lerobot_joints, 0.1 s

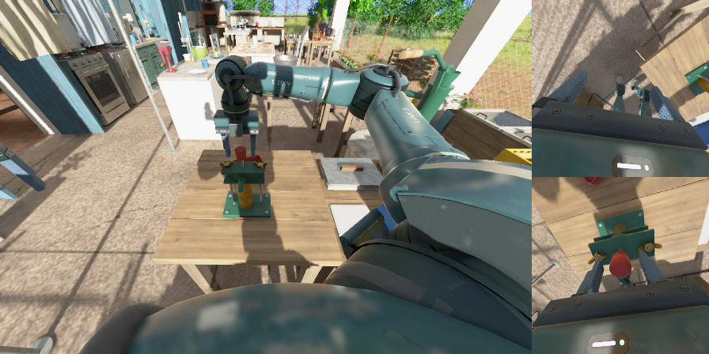R joints 98 47 -92 93 -83 94 82, 495 -237 260, -1 2 -100, -59 -81 -1, 63. L joints 110 37 -99 76 104 -97 38, 541 232 329, 0 0 -100, 0 -100 0, 110. Torso joints 417. Base. Head -35 43. Camera 97 -48 570, 59 -42 -69, -58 -82 0
{"right_j1.pos": 98.4, "right_j2.pos": 47.0, "right_j3.pos": -91.7, "right_j4.pos": 92.9, "right_j5.pos": -83.2, "right_j6.pos": 93.6, "right_j7.pos": 82.0, "right_grip.pos": 57, "left_j1.pos": 109.5, "left_j2.pos": 37.1, "left_j3.pos": -98.7, "left_j4.pos": 75.5, "left_j5.pos": 104.2, "left_j6.pos": -97.1, "left_j7.pos": 38.1, "left_grip.pos": 100, "t1.pos": 417.1, "forward.pos": 0.0, "left.pos": 0.0, "turn_left.pos": 0.0, "pan.pos": -35.2, "tilt.pos": 43.4}

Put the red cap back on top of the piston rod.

{"right_j1.pos": 98.4, "right_j2.pos": 46.9, "right_j3.pos": -91.8, "right_j4.pos": 92.9, "right_j5.pos": -83.2, "right_j6.pos": 93.6, "right_j7.pos": 82.0, "right_grip.pos": 64, "left_j1.pos": 109.5, "left_j2.pos": 37.1, "left_j3.pos": -98.7, "left_j4.pos": 75.6, "left_j5.pos": 104.2, "left_j6.pos": -97.0, "left_j7.pos": 38.1, "left_grip.pos": 100, "t1.pos": 417.1, "forward.pos": -0.2, "left.pos": 0.1, "turn_left.pos": 0.0, "pan.pos": -35.2, "tilt.pos": 43.4}
